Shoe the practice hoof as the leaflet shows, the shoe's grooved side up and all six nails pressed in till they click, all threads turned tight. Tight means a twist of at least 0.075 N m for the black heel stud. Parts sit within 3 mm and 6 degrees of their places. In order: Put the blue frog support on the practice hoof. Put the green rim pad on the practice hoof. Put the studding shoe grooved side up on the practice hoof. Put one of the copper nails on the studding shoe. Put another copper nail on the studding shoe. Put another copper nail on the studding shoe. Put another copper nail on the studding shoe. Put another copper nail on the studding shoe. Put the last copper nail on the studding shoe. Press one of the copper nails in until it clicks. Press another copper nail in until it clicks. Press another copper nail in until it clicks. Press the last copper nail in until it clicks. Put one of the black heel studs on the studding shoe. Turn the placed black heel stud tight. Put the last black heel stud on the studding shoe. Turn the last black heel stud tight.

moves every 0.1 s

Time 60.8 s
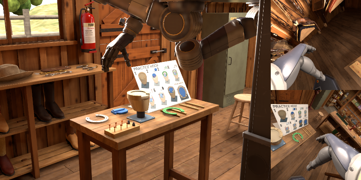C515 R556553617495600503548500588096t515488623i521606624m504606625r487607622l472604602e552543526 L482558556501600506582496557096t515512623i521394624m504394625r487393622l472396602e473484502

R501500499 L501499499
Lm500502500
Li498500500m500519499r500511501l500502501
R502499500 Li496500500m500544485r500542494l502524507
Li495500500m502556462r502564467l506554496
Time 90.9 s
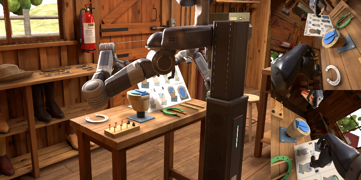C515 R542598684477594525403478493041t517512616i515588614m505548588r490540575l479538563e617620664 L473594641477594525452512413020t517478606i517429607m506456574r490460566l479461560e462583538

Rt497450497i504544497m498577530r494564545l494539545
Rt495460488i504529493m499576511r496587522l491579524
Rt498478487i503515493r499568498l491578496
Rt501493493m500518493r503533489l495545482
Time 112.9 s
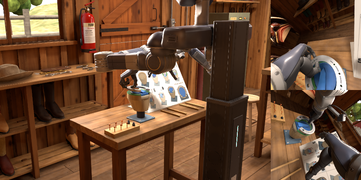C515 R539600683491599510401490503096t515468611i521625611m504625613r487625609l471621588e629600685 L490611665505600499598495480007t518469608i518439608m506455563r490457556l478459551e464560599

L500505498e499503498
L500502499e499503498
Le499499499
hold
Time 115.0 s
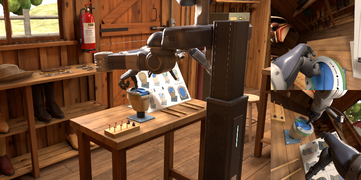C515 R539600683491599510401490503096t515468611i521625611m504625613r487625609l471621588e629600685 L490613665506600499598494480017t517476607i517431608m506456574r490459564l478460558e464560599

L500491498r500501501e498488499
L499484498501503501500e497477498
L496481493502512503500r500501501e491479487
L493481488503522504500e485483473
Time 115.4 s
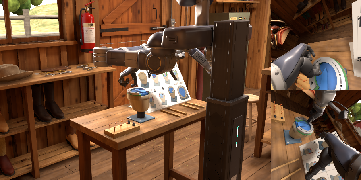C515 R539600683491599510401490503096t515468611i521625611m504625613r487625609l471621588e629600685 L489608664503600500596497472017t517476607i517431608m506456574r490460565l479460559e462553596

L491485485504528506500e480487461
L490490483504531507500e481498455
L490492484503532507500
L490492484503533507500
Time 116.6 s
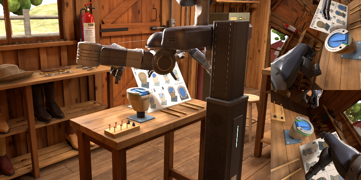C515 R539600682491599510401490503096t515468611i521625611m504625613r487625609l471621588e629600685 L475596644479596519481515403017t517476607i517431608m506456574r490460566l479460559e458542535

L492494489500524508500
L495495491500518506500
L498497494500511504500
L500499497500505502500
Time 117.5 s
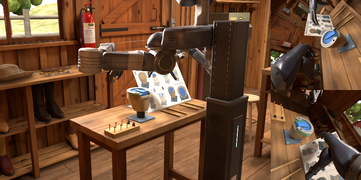C515 R539600682491599510401490503096t516469612i521625611m504625613r487626609l471621588e629600685 L472593640477594526453512413017t517476607i517431608m506456574r490460566l479460559e459548529

Rt553545505i503509494m500512498r499504498l499500500
Rt563577489i504512492m500520495r498509496l496501499
Rt541596467i504513489m500522491r496515491l493500500
Rt497594457i503510491m500513493r496515490l491502496
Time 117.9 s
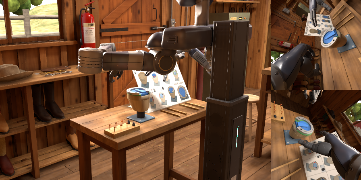C515 R539600682491599510401490503072t586556597i526639601m504648606r484638603l465621589e629600685 L472593640477594526453512413017t517476607i517431608m506456574r490460566l479460559e459548529

Rt476563469r497509493
Rt480528486i500501499m500502499r499501499l496502498
Rt489503503i495485514m500492508r500495505l498502497
Rt492486512i490455529m499445522r501468519l500488509
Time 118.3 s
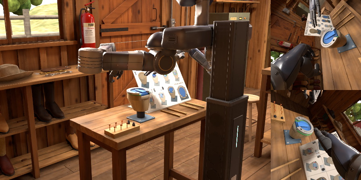C515 R539600682491599510401490503026t562599577i524635606m504646609r483640602l460622586e629600685 L472593640477594526453512413017t517476607i517431608m506456574r490460566l479460559e459548529

Rt484471514i492422527m501404499r504420511l507450518
Rt474460507i496422513m502408467r507405471l515422495
Rt468459496i499452501m502448450r506432453l515433465
Rt476470493i500482497r503476457l516468457
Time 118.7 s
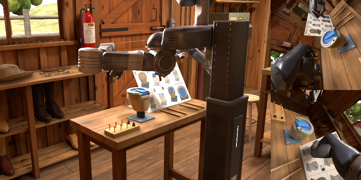C515 R539600682491599510401490503000t532556585i517554626m506544581r490541578l477540576e629600685 L472593640477594526453512413017t517476607i517431608m506456574r490460566l479460559e459548529

Rt487485495
Rt494496496i500497499m501500496r500500493
Rt497497498i501495499l500500497 L504500502499501500500t500502500i500498500
L513503507497505499500e494497516
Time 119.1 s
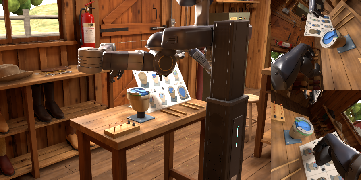C515 R539600682491599510401490503000t522546580i517550625m506544574r490540567l478539560e629600685 L474594641477594525452511413018t517476607i517430608m506456574r490460566l479460559e459548530

Rl500500499 L524507514494511498500e489499528
L536511521492516497500e487503546
L545513527490520496500e488505560
L549514529489522495500e493508569
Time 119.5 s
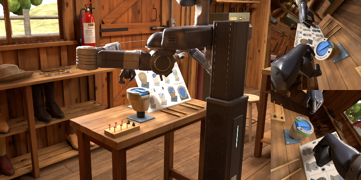C515 R539600683491599510401490503000t521544580i518548625m507544574r490540566l478539560e629600685 L490599651488598516431504428020t517477607i517429608m506456574r490460566l479460559e453548549

L551514529489522495500e500510572
L550515529490522496500e507512571
L546514526491520496500
L536513519493515497500
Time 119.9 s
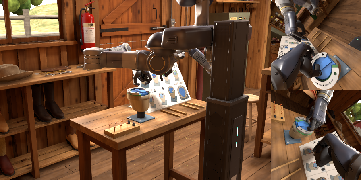C515 R539600683491599510401490503000t521544580i518548625m507544574r490540566l478539560e629600685 L511606664498600503412500453020t517477607i517429608m506456574r490460566l479460559e455553580

L523513512495510498500
L511512505498505499500
L504511501
L500510499e501503502
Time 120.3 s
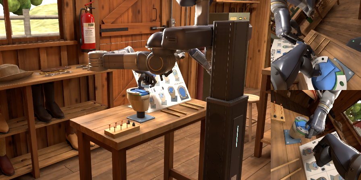C515 R539600683491599510401490503000t521544580i518548625m507544574r490540566l478539560e629600685 L516612667500600500409500459020t517477607i517429608m506456574r490460566l479460559e459558589

L500508499
hold
L500501499
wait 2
Lt500495500i500505500
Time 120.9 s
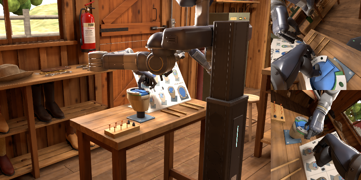C515 R539600683491599510401490503000t521544580i518548625m507544574r490540566l478539560e629600686 L516613667500600500409500459020t517477607i517429608m506456574r490460566l479460559e459558589

hold
Li500505500
Li501505500
Lt501498500i501505500
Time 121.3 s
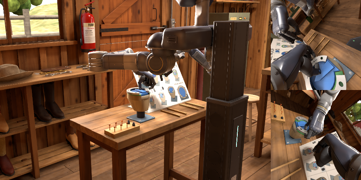C515 R539600683491599510401490503000t521544580i518548625m507544574r490540566l478539560e629600686 L516613667500600500409500459012t517473607i518435608m506456574r490460566l479460559e459558589

Lt501498500i501505500
Lt500497500i500505500
Lt500496499i500505500
Lt500500499i500501499
Lt501496498i501504498m500500498r500500499l500500499
Lt501493497i502507496m500500497r500500497l500500497
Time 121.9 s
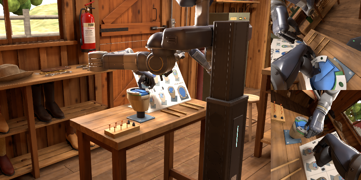C515 R539600683491599510401490503000t521544580i518548625m507544574r490540566l478539560e629600686 L516613667500600500409500459008t517471606i518440608m506456574r490460566l479460559e459558589

Lt501491496i502508495m500500497
Li501509495m500500497r500500497
Lt500493496m500500497r500500497l501499498
Lm500500497l501499498
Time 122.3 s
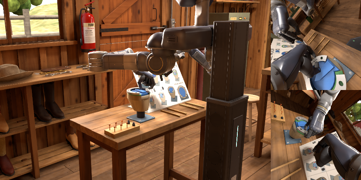C515 R539600683491599510401490503000t521544580i518548625m507544574r490540566l478539560e629600686 L516613667500600500409500459007t518469607i518439608m506456570r490460562l479460556e459558589

Lm500500497r500500497l501499498
Lm500500497r500500497l500500498
hold
L500499499m500500497r500499498l500500498
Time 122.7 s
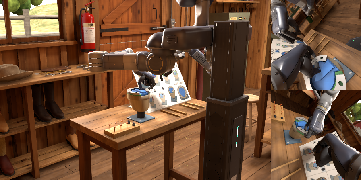C515 R539600683491599510401490503000t521544580i518548625m507544574r490540566l478539560e629600686 L516613667500600500409500459007t517469607i518439608m506456566r490460559l479460553e459558589

L500499500500498500500
L500499501500497500500
L500499501500497500500m500499498r499499499l500499499
L500499502500497500500
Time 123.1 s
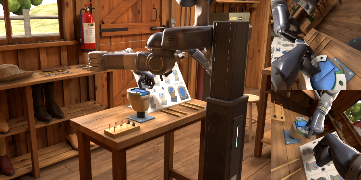C515 R539600683491599510401490503000t521544580i518548625m507544574r490540566l478539560e629600686 L516613667500600499410500456007t518469607i518439608m506456564r490459557l479459552e459558589

L501499502500497500500
L501499501501496500500r500499499
L500499501501496500500
L500499501
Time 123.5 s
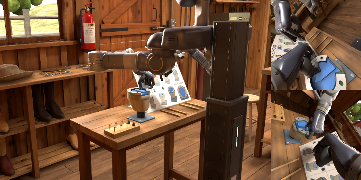C515 R539600683491599510401490503000t521544580i518548625m507544574r490540566l478539560e629600686 L516613669500600500413500451007t518469607i518439608m506455563r490458556l478458551e459558589

L501499500500499500500
L501500499
hold
hold
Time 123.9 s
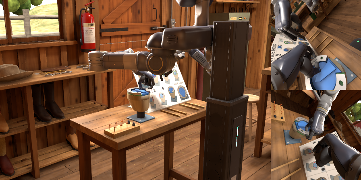C515 R539600683491599510401490503000t521544580i518548625m507544574r490540566l478539560e629600686 L516614669500600500413500450007t518469607i518439608m506455563r490458556l478458551e459558589

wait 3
Lt500496498i501507496
Lt500499499i500502499
Lt500501500i500499500
Lt500503500i500497500
L500499499t500505501i500496500
Lt499506500i499493500m500500501r500500501l500500501
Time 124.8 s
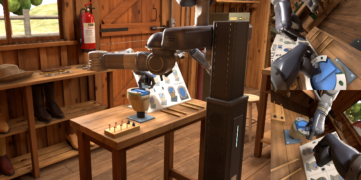C515 R539600683491599510401490503000t521544580i518548625m507544574r490540566l478539560e629600686 L516614669500600500413500450013t518473607i518435608m506455563r490458556l478458551e459558589

Lt499505500i499493500m500501505r500500503
Lt499504499i499495499m500501506r500501503l501502505
Lm500500506r500502507l500501503
Lm500500506l501502505
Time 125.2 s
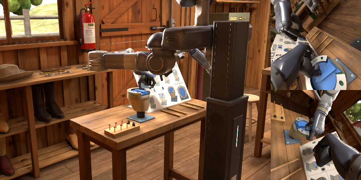C515 R539600683491599510401490503000t521544580i518548625m507544574r490540566l478539560e629600685 L516614669500600500413500450020t517477606i517429607m506456569r490460562l478460555e459558589

Lm500500505r500500504l500501504
Lr500500502l501501504
Lm500500502r500500502l500500502
hold
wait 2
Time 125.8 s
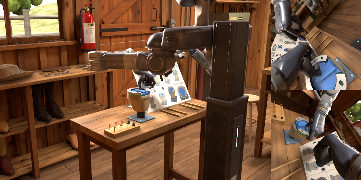C515 R539600683491599510401490503000t521544580i518548625m507544574r490540566l478539560e629600686 L516614669500600500413499450020t517478606i517429607m506456574r490460566l478461559e459558589

L500498499t500499500
L500491499
L500484498
L500480497e499487499
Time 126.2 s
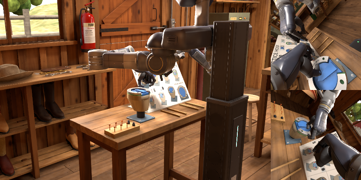C515 R539600683491599510401490503000t521544580i518548625m507544574r490540566l478539560e629600686 L516609669500600500413500450019t517477606i517429607m506456574r490460566l478461559e459556589

L496480492502499501500
L486485479505496503500
L476491464508493504500e484490449
L468495454510491506500e485491433
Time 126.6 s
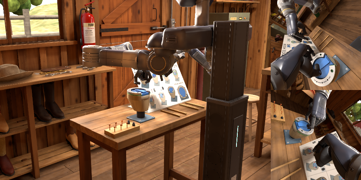C515 R539600683491599510401490503000t521544580i518548625m507544574r490540566l478539560e629600685 L508603658494599509417500444019t517477606i517429607m506456574r490460566l478461559e454550576

L465499449510490507500e491495424
L465500448511490507500e500500418
L466501449511491507500e511504418
L468501452510491507500e520507419
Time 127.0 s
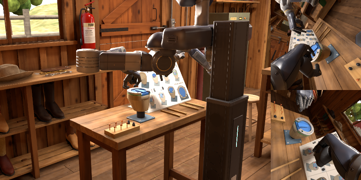C515 R539600682491599510401490503000t521544580i518548625m507544574r490540566l478539560e629600685 L492603636480595523427502432019t517477606i517429607m506456574r490460566l478461559e455550539

L471501457508492506500e526511429
L478500468506494505500e525511448
L486501479504496503500e519506468
L494500491e508501486
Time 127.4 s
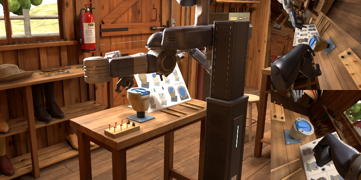C515 R539600682491599510401490503000t521544580i518548625m507544574r490540566l478539560e629600685 L484603623473591530432504427019t517477606i517429607m506456574r490460566l478461559e467554515

Le501500498
hold
hold
hold
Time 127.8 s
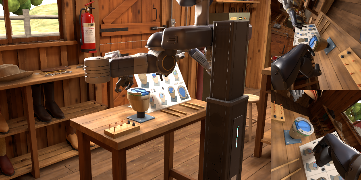C515 R539600683491599510401490503000t521544580i518548625m507544574r490540566l478539560e629600685 L483603623473592530432503427019t517477606i517429607m506456574r490460566l478461559e467554515

Lt500500501i500500501
Lt501503506i499495508
Lt502514515i498483516
Lt500526517i498472515
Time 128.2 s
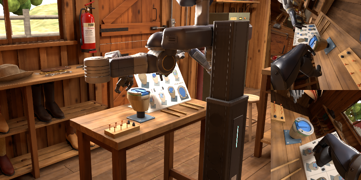C515 R539600682491599510401490503000t521544580i518548625m507544574r490540566l478539560e629600685 L483603623473592529432503427033t518485617i515417621m506456574r490460566l478461559e467554515

Lt500530510i500473507
hold
Lt498510499i501493499
Lt498505499
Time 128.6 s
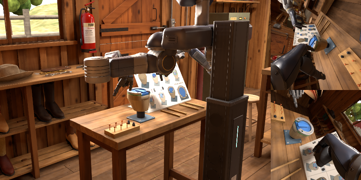C515 R539600682491599510401490503000t521544580i518548625m507544574r490540566l478539560e629600685 L483603623473592529432503427070t516511623i515394624m506456574r490460566l478461559e467554515

hold
Lt499501500
L501501499t500489502i500506502
L501504497t500483502i500512502
L502507494499500499500t500487501
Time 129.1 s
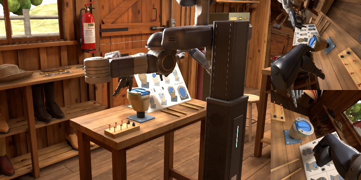C515 R539600683491599510401490503000t521544580i518548625m507544574r490540566l478539560e629600685 L483604623473592529432503427061t515505624i515400625m506456574r490460566l478461559e467555514

L502510493498501497500t500492500i500512500
L503512492498502497500i500510499
L504516490497502497500t500498498i500511500
L504518488496502496500t500492499i500512500
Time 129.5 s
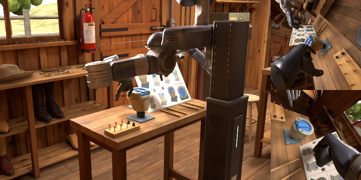C515 R539600682491599510401490503000t521544580i518548625m507544574r490540566l478539560e629600685 L485610619478594527431504428045t515496625i515415625m506456574r490460566l478461559e469559512

L504520486496502495500t500489500i500513500e506510494
L505522486496502495500t500489500i500512500e506510493
L505523486496502495500t500489500i500512500e505509496
L505522486496502495500t500491500i500505500
